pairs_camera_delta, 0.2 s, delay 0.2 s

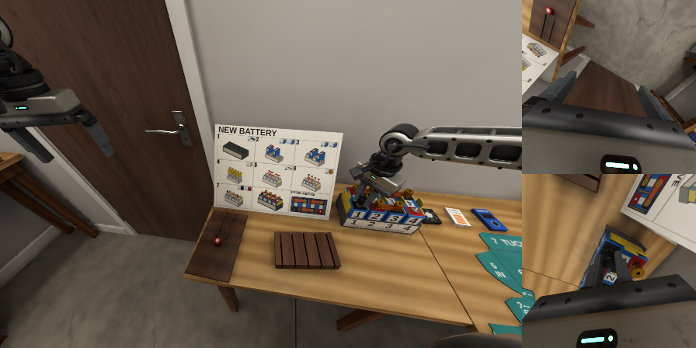R 311 78 532, 0 74 67, -53 -57 63, 21. L -393 -45 372, 0 74 67, -98 12 -13, 110. Base. Camera 539, 0 -74 -67

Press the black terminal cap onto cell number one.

R: position x=+0 y=+7 z=+6 grip=-11 | base forward=+0 left=+0 turn_left=+0.0
